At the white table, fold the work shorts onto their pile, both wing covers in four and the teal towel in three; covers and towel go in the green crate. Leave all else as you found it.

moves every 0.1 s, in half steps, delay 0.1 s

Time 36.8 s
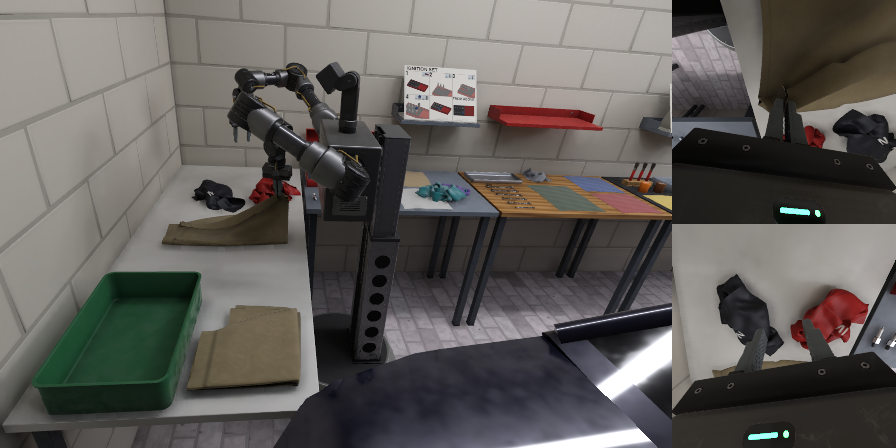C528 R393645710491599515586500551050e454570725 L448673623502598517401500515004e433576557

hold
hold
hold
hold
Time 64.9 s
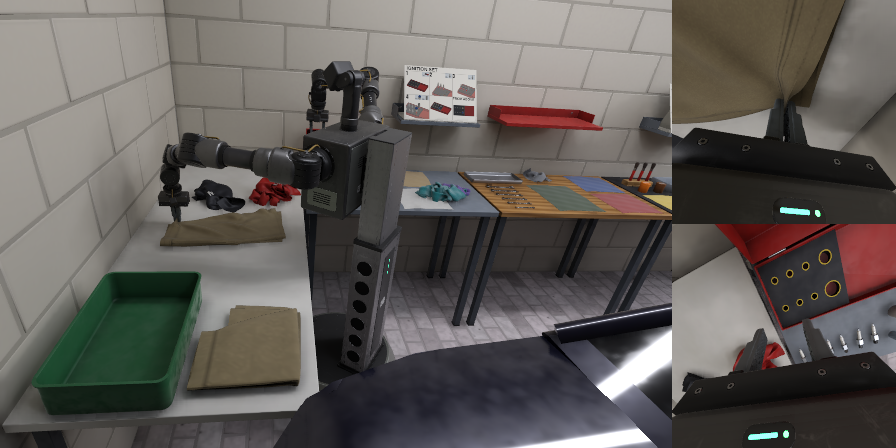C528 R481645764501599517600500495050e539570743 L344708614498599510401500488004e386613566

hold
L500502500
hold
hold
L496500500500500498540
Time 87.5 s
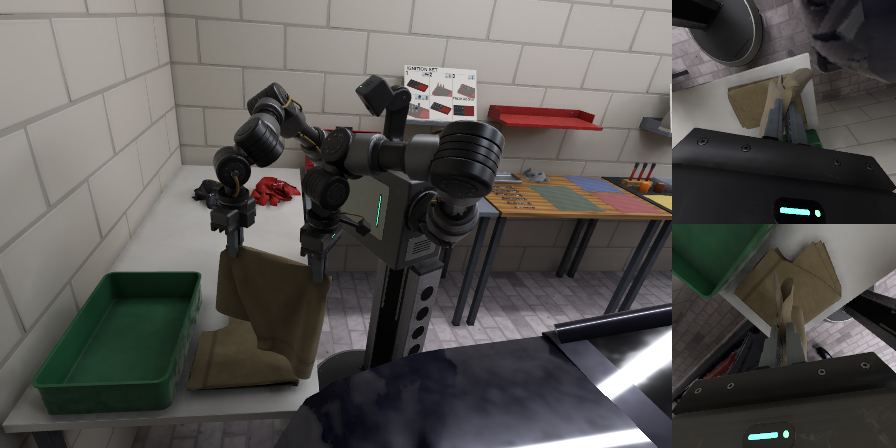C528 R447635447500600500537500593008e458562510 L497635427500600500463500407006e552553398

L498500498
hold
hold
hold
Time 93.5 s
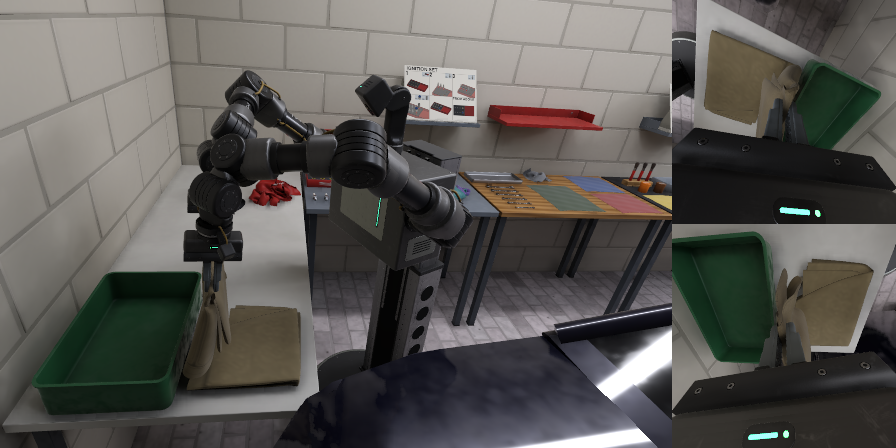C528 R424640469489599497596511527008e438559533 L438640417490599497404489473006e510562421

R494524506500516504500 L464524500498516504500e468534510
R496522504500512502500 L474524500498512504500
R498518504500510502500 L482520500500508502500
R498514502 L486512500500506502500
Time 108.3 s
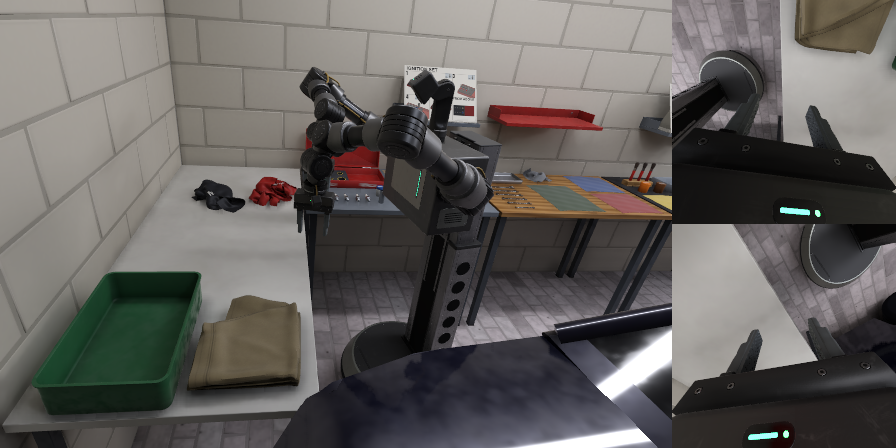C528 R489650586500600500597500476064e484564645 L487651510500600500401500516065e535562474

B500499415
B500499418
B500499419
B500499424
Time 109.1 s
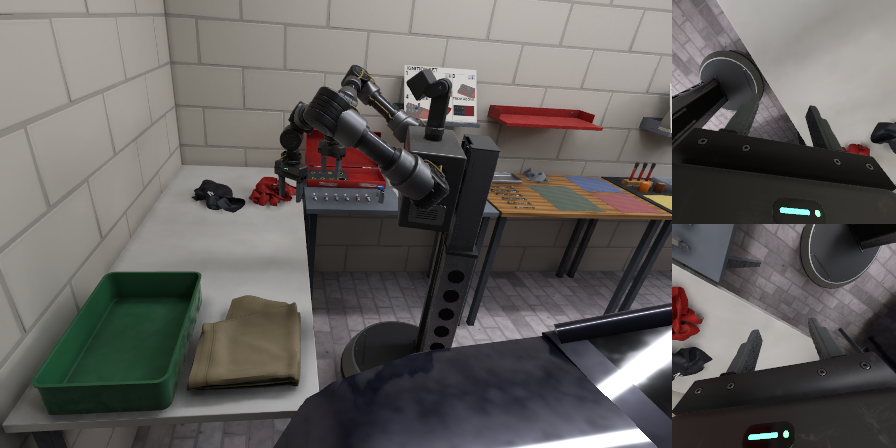C528 R502650636500600500576500435064e524564691 L466651569500600500419500559065e493562515

B500499446
B499499452
L500500498 B499499459
R500498496 B499499464
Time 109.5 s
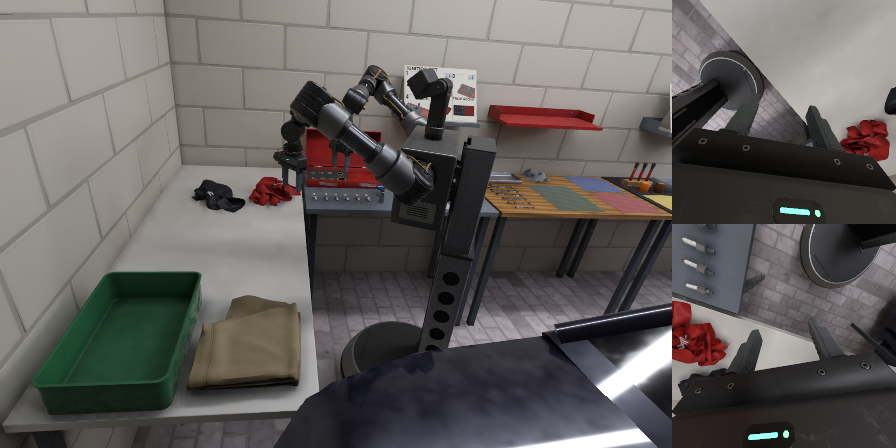C528 R512650651500600500564500423064e543564702 L465651591500600500430500572065e483562534

L500500498 B500499471
L498500498500498500500 B500499477
B500499485
R498500498 L500500496 B499499492
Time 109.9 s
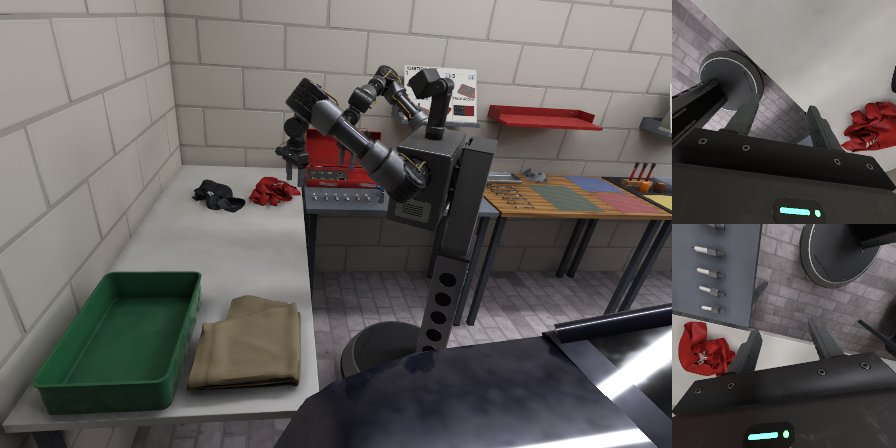C528 R518650659500600500557500418064e554564707 L467650603500600500437500577065e479562544

B502499501
B509499512
B520500529
L494504502 B531501548
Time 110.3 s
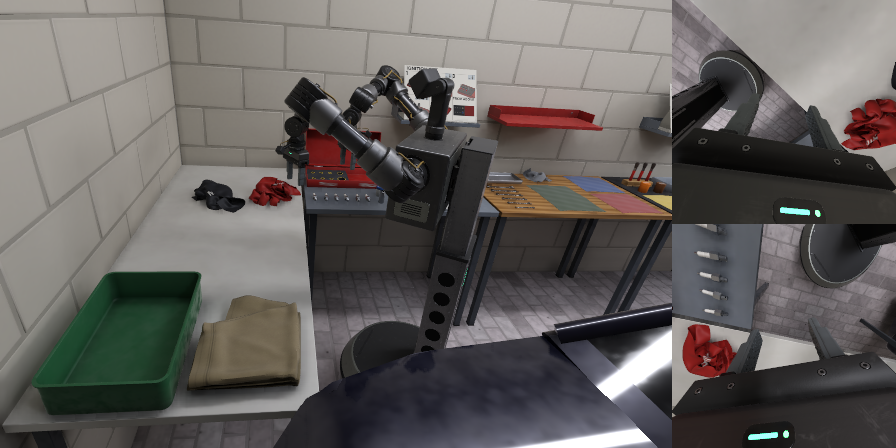C528 R518650659500600500556500417064e554564708 L466650604499600500437500578065e477562546

R490504500 L490506500 B540502564
B548503573
R496500494 L496502494 B554504582
L498500496 B556505585
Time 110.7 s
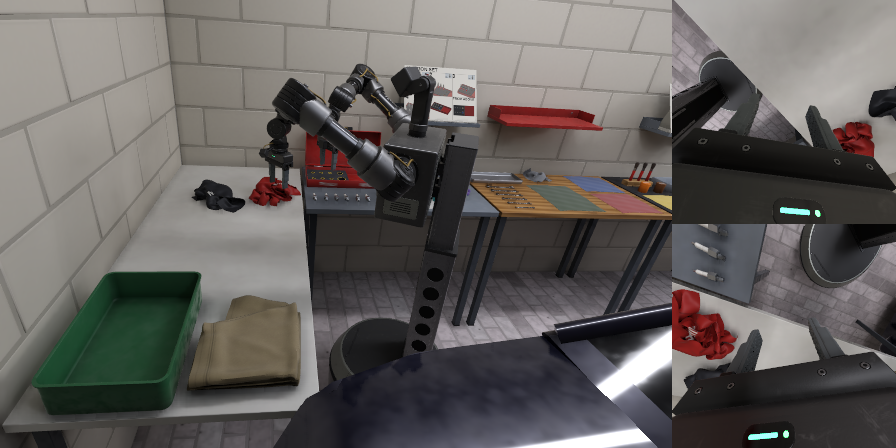C528 R493650654500600500567500426064e522564706 L449651592500600500427500568065e469562535

B557506585
B556506581
B553505574
R502498498 B547505565
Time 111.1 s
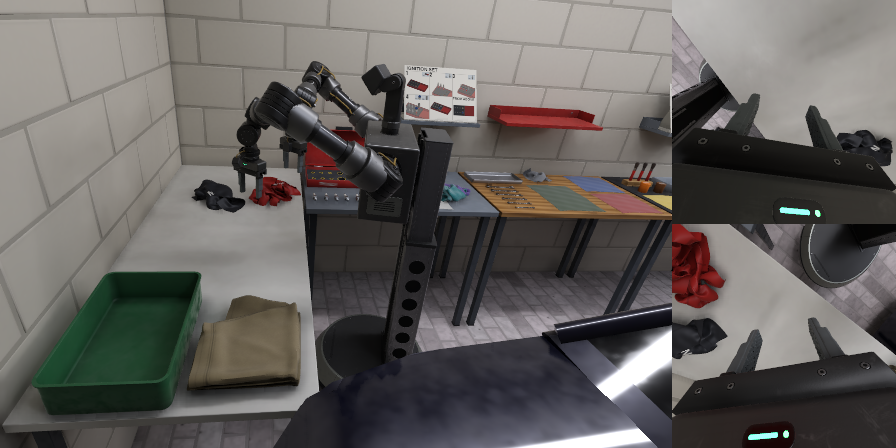C528 R457650635500600500582500443064e473564693 L429651565500600500413500550065e461562514

B539504554
B530503539
B520503524
R506498506 L504496506
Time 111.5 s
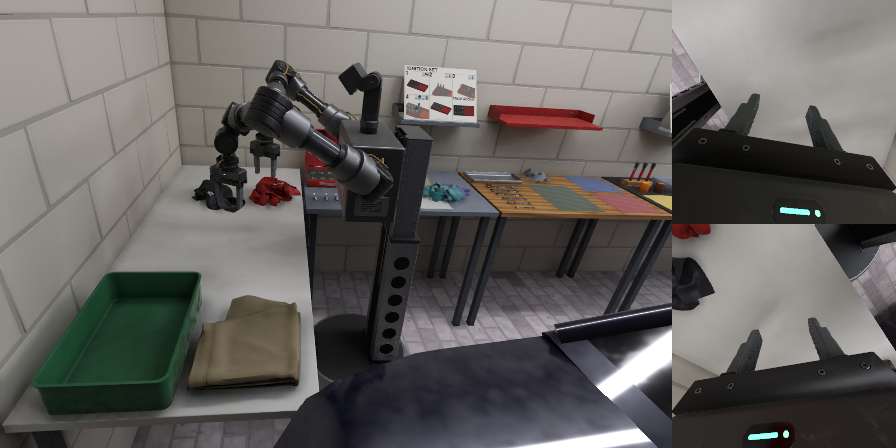C528 R434650617501600500590500457064e441564677 L418651543500600500406500535065e459562499

hold
L506496506
hold
hold
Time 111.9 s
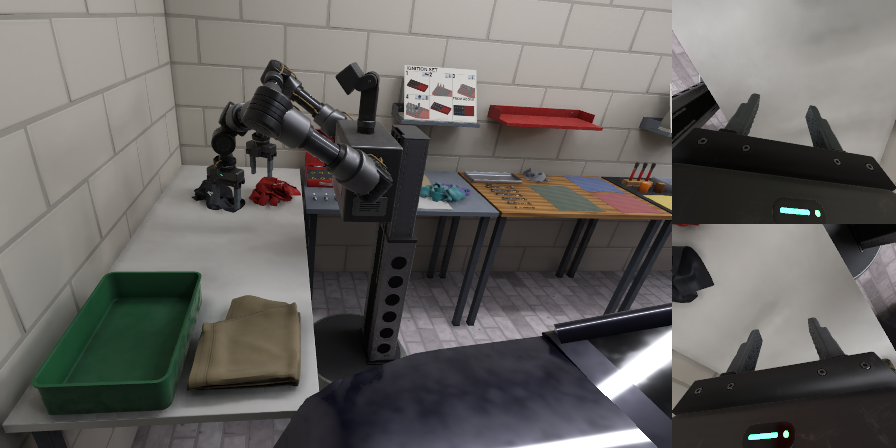C528 R433650616500600500591500459064e438564675 L417650542500600500406500533065e458562498

hold
R492504510500496500493 B500500500
R486508522500492500500
R476514534500486500500
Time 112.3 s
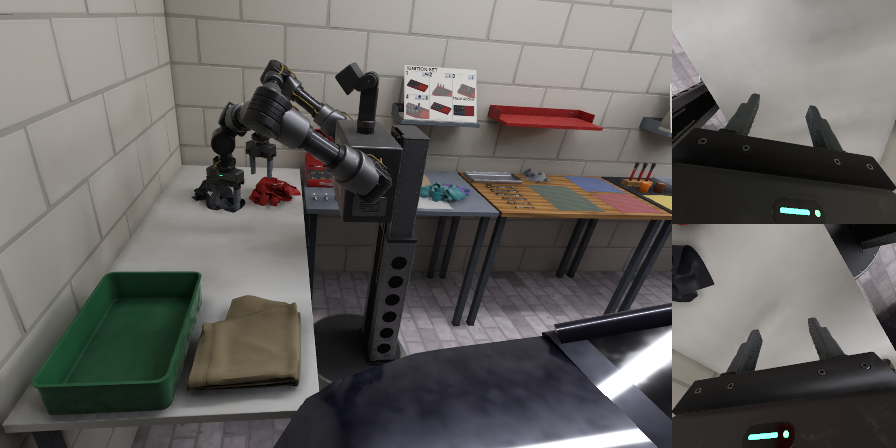C528 R432651616500600500591500460064e438564676 L417651541500600500406500533065e458562498

R466520544500480500493e506506530
R456530554500476500500e510502534
R448538560500472500493e506514540
R446544566500468502500e498530540
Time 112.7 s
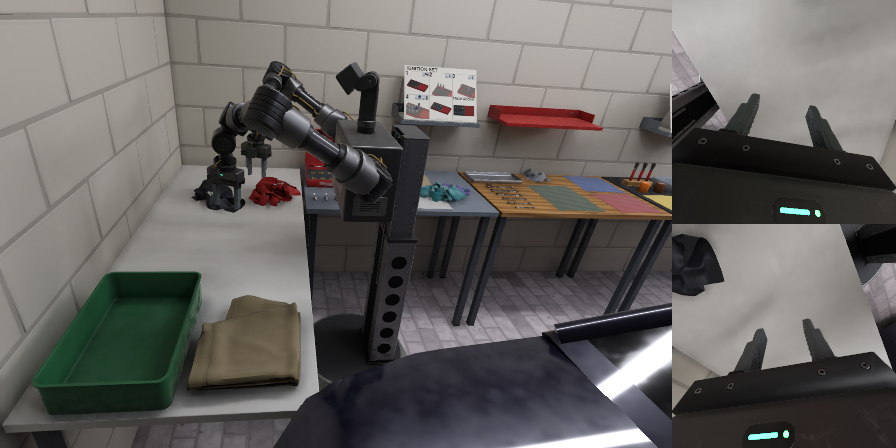C528 R425655625501600500596499472050e439566682 L417651542500600500406500533065e458562498

R444550566500466502494e494540540
R444554564500466500500e488552538
R446560560500464500500e488550532
R448562554500464502500
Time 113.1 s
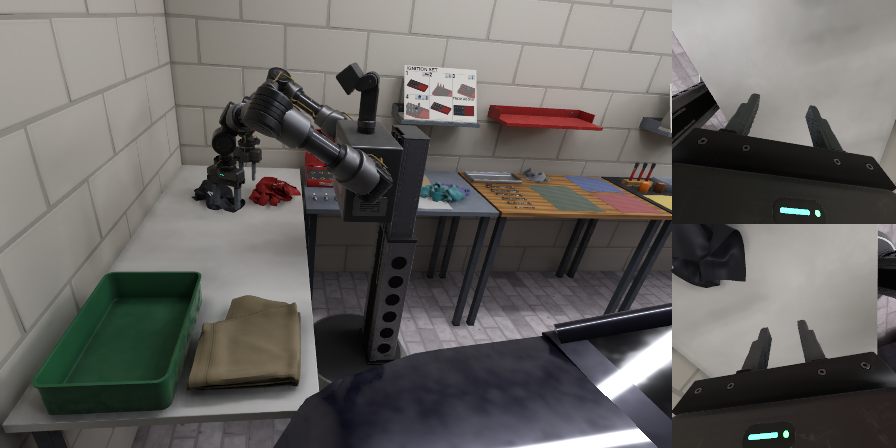C528 R413665639501600500600499496037e437574691 L417650542500600500406500533065e458562498

R448564550500464502500
R450568548500466502500
R452570546500468502500e486556512
R454574540500470502500e484570512
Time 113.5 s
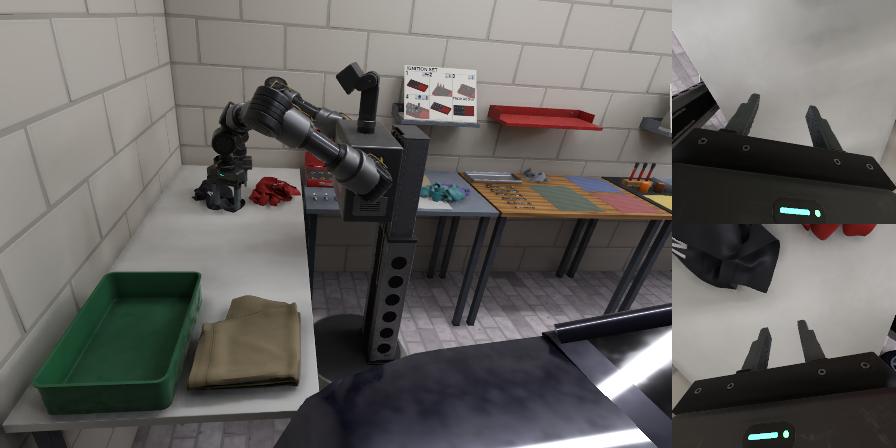C528 R402679650501600500597499522037e435584695 L417651542500600500406500533065e458562498

R458576532500476502500e482568502
R466568524500482502500
R474558516500484502500
R482544510500488500500
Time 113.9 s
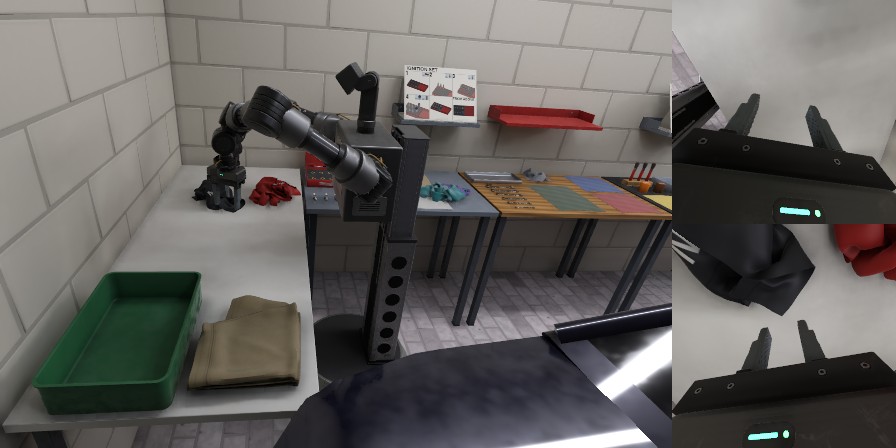C528 R393695657501600500592500540037e432597695 L417651542500600500406500533065e458562498

R488530506500492500500
R494516504
hold
hold
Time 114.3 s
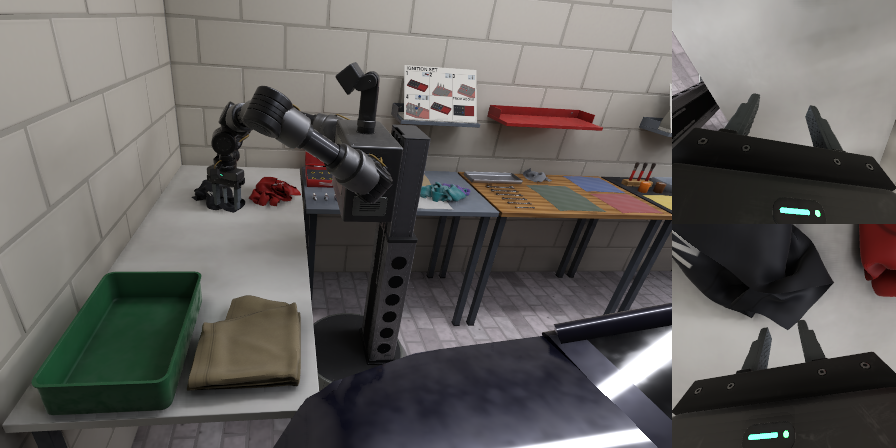C528 R390702659501600500589499546037e430602694 L417651542500600500406500533065e458562498

hold
hold
R500504498
R500510500
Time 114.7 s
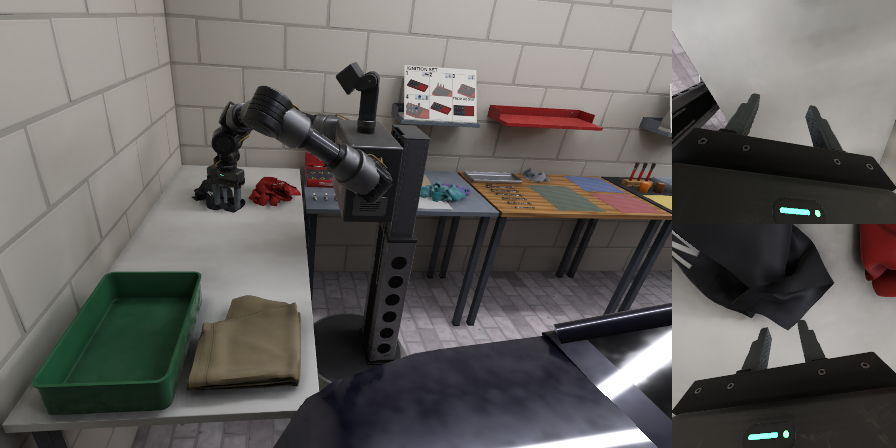C528 R390702659501600500589500546037e430602694 L417651542500600500406500533065e458562498

R502518500
R504522500502500502500
R504526500
R504528500
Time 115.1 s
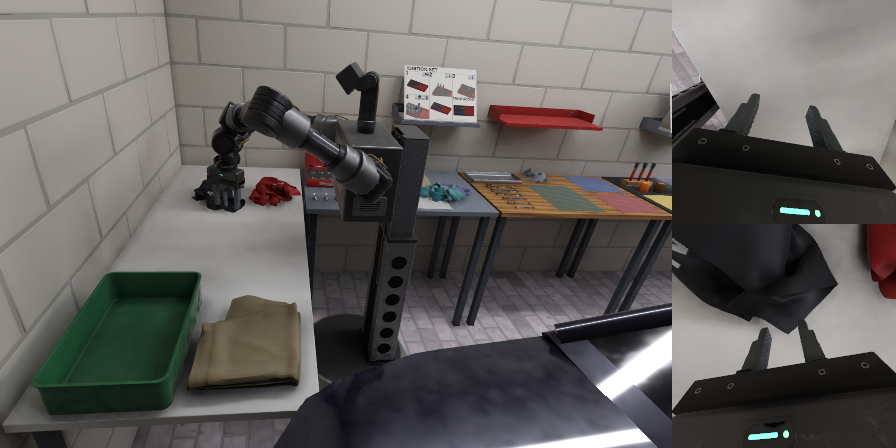C528 R390706659500600501589500546037e430604694 L417651542500600500406500533065e458562498

R502526500
R502524498
R502518500e500522504
R502514500e502524510
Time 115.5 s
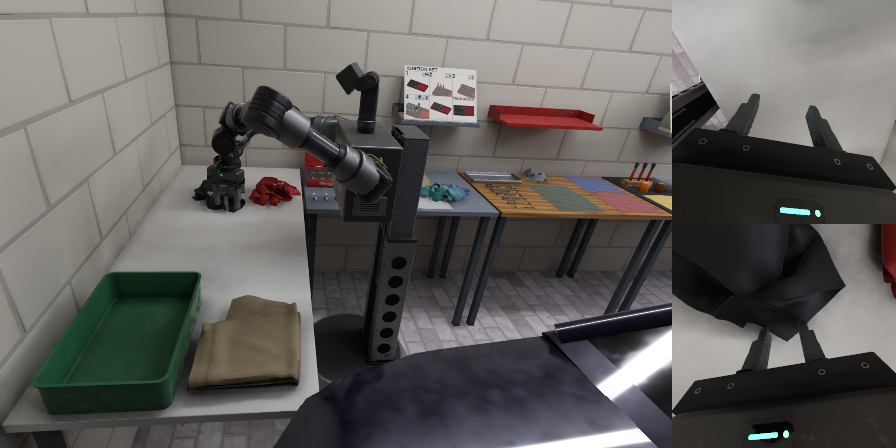C528 R391711658500600501589500546037e429608693 L417651542500600500406500533065e458562498

Re502516508
hold
hold
hold
R500502500500500500497
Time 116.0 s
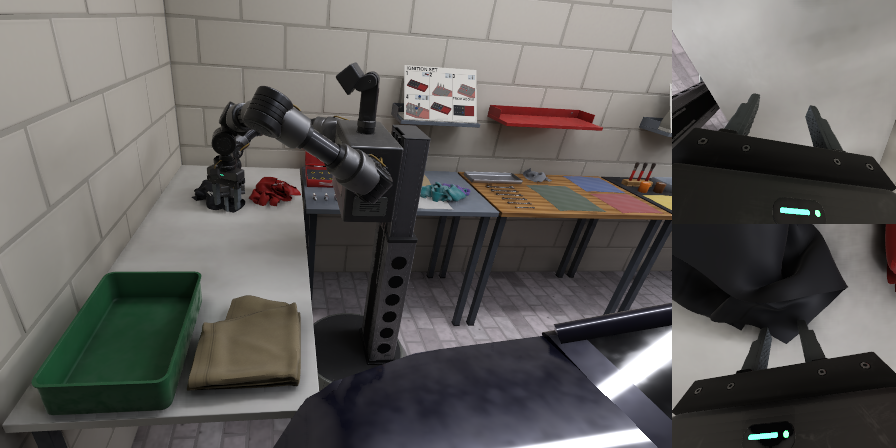C528 R391713659500600501589500545038e429611694 L417651542500600500406500533065e458562498

R500502500500500500508
hold
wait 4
R500502500500500500497
hold
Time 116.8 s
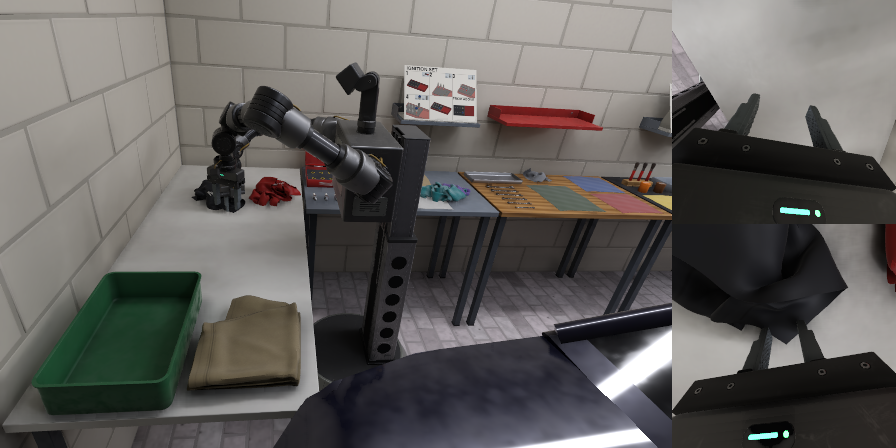C528 R391713659500600501589500545036e429611694 L417651542500600500406500533065e458562498

R500502500500500500497
hold
R502502500500500500497
hold
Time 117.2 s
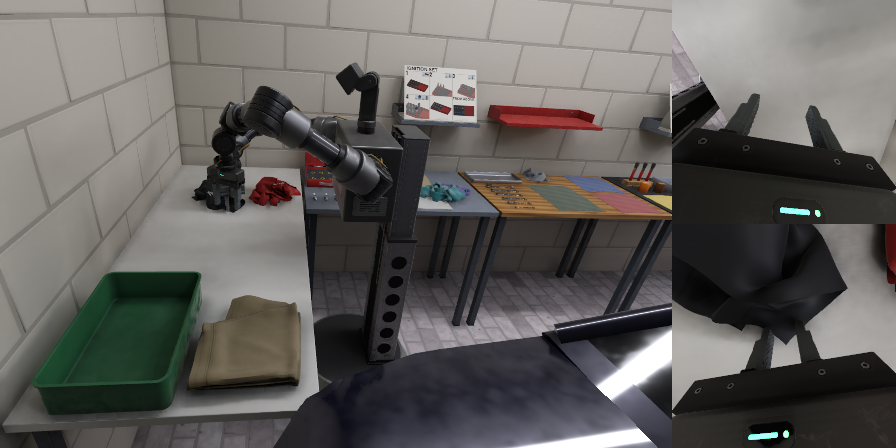C528 R391713659500600501589500545027e429611694 L417651542500600500406500533065e458562498

R500502500500500500497
hold
R500502498500500500497
hold
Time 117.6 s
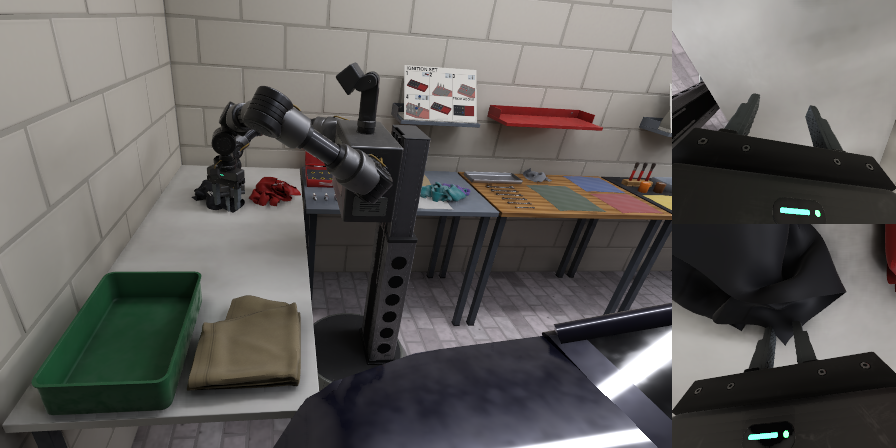C528 R391713659500600501589500545022e429611694 L417651542500600500406500533065e458562498

R502502500500500500497
hold
R500502500500500500497
hold
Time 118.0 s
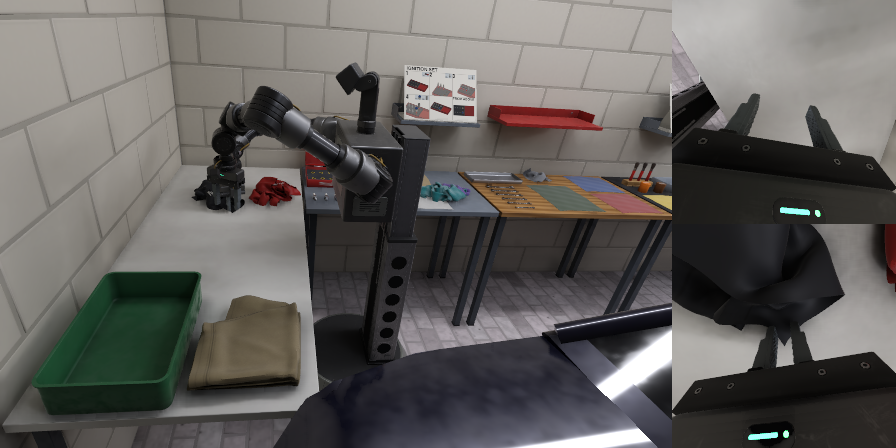C528 R391713659499600501589500545016e429611694 L417651542500600500406500533065e458562498

R500502500500500500497
hold
R500502500500500500497
hold
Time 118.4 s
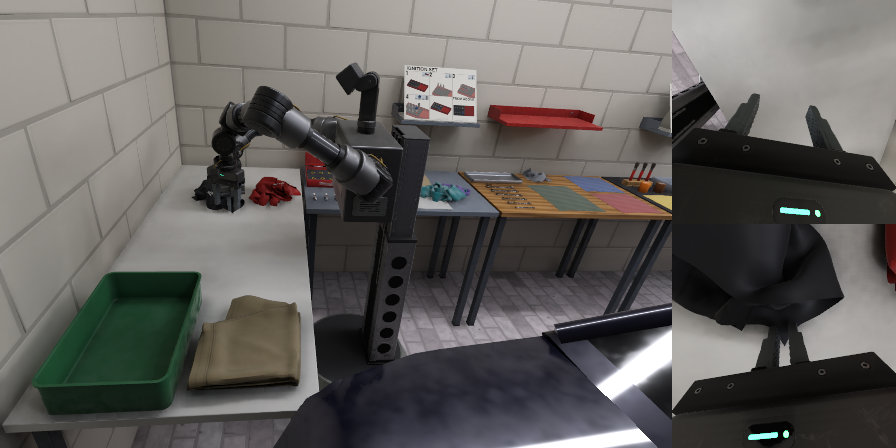C528 R391712659499600501589500545010e429611694 L417651542500600500406500533065e458562498

R502504500500500500497
hold
R500502500500500500497
hold
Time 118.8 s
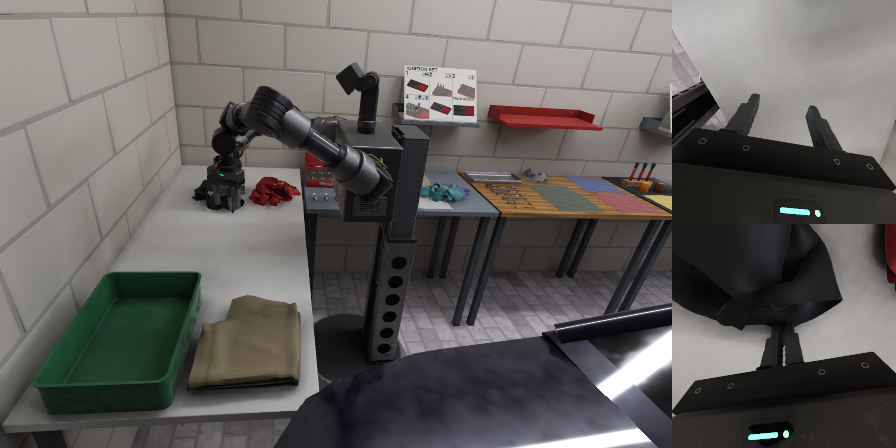C528 R391713659499600501589500545000e429611694 L417650542500600500406500533065e458562498

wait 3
R500498500
R500494500
R500486500
R500480502
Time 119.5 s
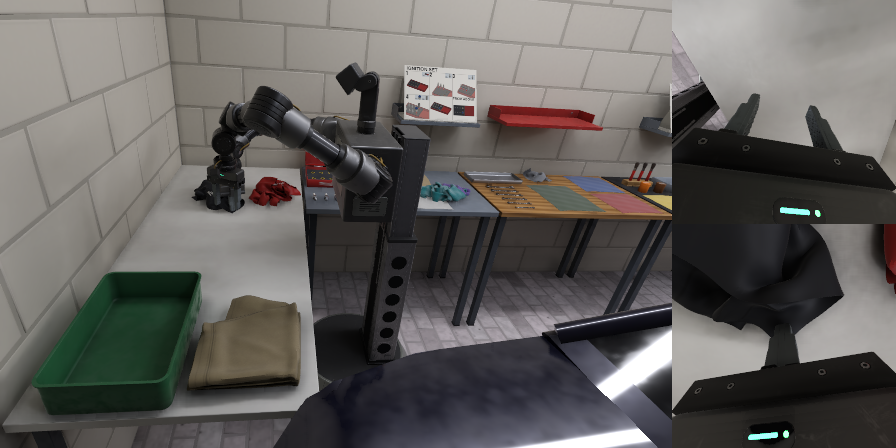C528 R391712659499600501589500545000e429611694 L417651542500600500406500533065e458562498

R500480502
R498486502
hold
R500498500
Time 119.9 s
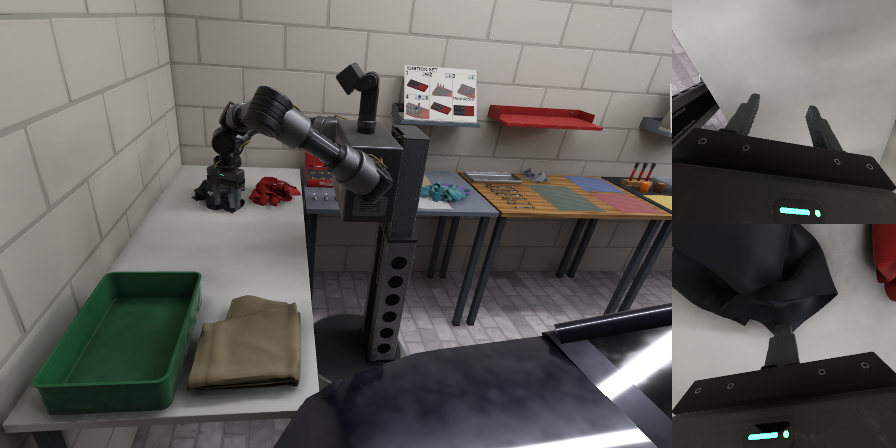C528 R391708659499600501589501545000e430608695 L417650542500600500406500533065e458562498

hold
hold
R502498500500494500540
R502498502500490500540
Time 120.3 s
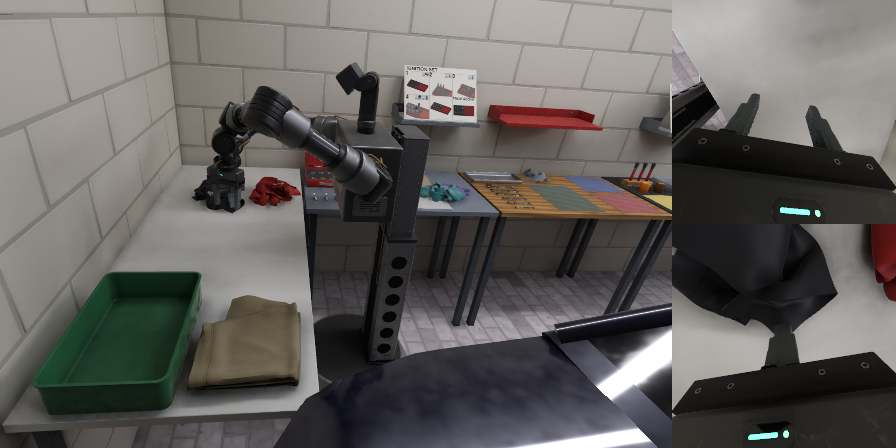C528 R391708659499600501589500546000e430608695 L417651542500600500406500533065e458562498

R504496504500484500540
R506494504500478500540
R506492504500472500530e502482500
R506490504500468500500
